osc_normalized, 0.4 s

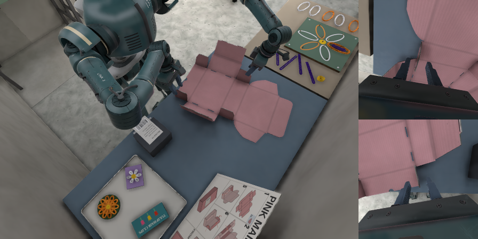R 309 -42 90, 31 3 -95, 11 -99 0, 40. L 540 229 92, -22 -4 -97, 12 -99 1, 40. Base. Camera 614 -436 782, -27 35 -90, 83 56 -4

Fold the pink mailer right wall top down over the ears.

[0.044, 0.034, -0.173, 0.015, -0.195, -0.001, 0.54, -0.026, -0.031, -0.177, -0.011, 0.128, 0.000, 0.54, 0.000, 0.000, 0.000]
